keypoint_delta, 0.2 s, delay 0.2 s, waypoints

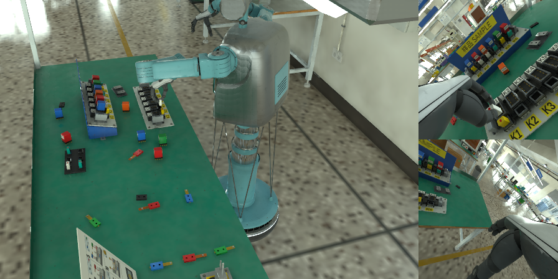R -14 917 2275, 0 100 0, -89 0 46, 96, tips 15 -11 123, 21 104 124, 4 105 125. L -216 1095 1833, 0 100 0, 95 0 31, 8, tips 15 -35 124, 22 -57 125, 4 -58 125. Base. Camera 1993, 2 59 81, 100 -3 0

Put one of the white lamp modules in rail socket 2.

R500500500500500500500500500t499499500m500501500 L499505562492500496506500502t501489496i499508497m500504499 B500500500
